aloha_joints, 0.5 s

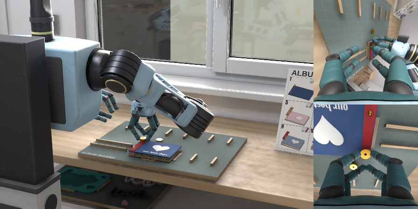R joints 40 37 -54 116 -128 103 144, 416 -133 856, 8 1 -100, -11 99 0, 19, tips 18 -18 131, 19 17 131, -19 8 127, -19 -7 127. L joints 43 47 -58 112 -88 54 -45, 427 13 916, 3 -78 -62, -3 -62 78, 31, tips 19 23 131, 19 -24 131, -19 -24 131, -19 24 131. Torso joints 685. Base. Camera -1130 -885 1513, 87 40 -30, 41 -91 -1
[0.757, 0.815, -1.011, 1.956, -1.540, 0.943, -0.786, 0.28, 0.019, 0.023, 0.131, 0.019, -0.024, 0.131, -0.019, -0.024, 0.131, -0.019, 0.024, 0.131, 0.704, 0.651, -0.936, 2.027, -2.234, 1.803, 2.511, 0.17, 0.018, -0.018, 0.131, 0.019, 0.017, 0.131, -0.019, 0.008, 0.127, -0.019, -0.007, 0.127, 0.685, 0.000, 0.000, 0.000]

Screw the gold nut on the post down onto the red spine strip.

[0.757, 0.815, -1.011, 1.956, -1.540, 0.942, -0.787, 0.28, 0.019, 0.024, 0.131, 0.019, -0.024, 0.132, -0.019, -0.024, 0.131, -0.019, 0.024, 0.131, 0.664, 0.626, -0.888, 2.027, -2.279, 1.859, 2.830, 0.03, 0.018, -0.011, 0.129, 0.018, 0.005, 0.127, -0.019, 0.006, 0.126, -0.019, -0.005, 0.126, 0.685, 0.000, 0.000, 0.000]
